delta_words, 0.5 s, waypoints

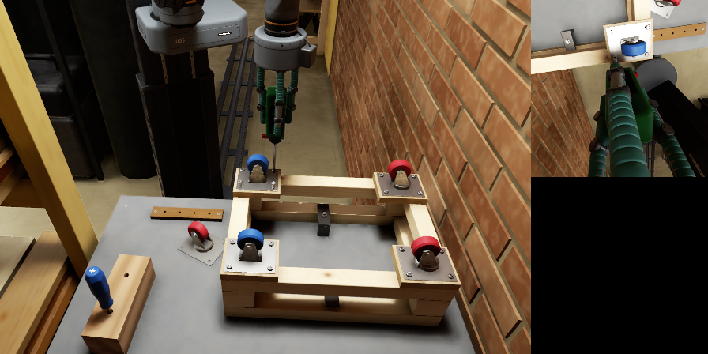R 31 479 754, -1 100 -3, -84 -2 -54, 48. Base. Camera 775, 1 65 76, 100 -1 0

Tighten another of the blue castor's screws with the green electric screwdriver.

R left 1 up 26 near 22 tipaway 0 close 9 B500500500
